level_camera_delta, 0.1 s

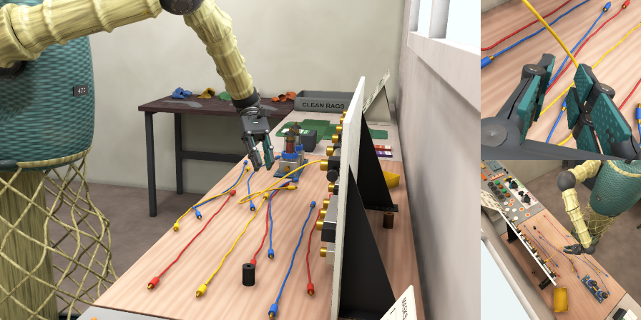R 69 388 1365, 23 71 -66, -95 1 -32, 26. Camera 527, 0 27 96, 100 0 0

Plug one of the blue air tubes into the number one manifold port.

R481517508500518501500
